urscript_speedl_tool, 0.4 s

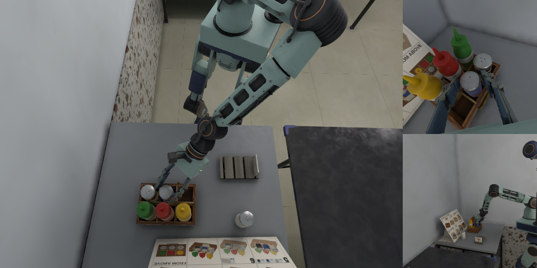R -95 767 142, -51 70 -49, -70 0 72, 57. Base. Camera 872, 3 91 42, 100 -3 0

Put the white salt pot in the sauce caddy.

speedl(in_tool([0.023, -0.003, -0.064, 0.00, -0.01, -0.01]), a=5)
rq_move(149)
set_base([0.000, 0.000, 0.000])
